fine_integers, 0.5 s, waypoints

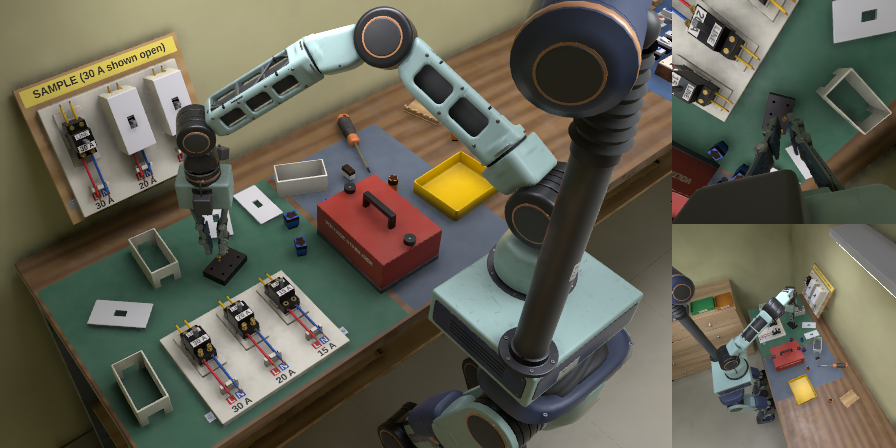R 508 342 874, 0 0 -100, 62 79 0, 15. Base. Camera -398 763 1920, 55 -44 -71, -62 -79 1
50838,34201,87385,10259,29691,-73,1466,0,0,0

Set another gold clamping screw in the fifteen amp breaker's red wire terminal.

50643,34192,84171,10385,29648,-72,1385,-13,-11,-1
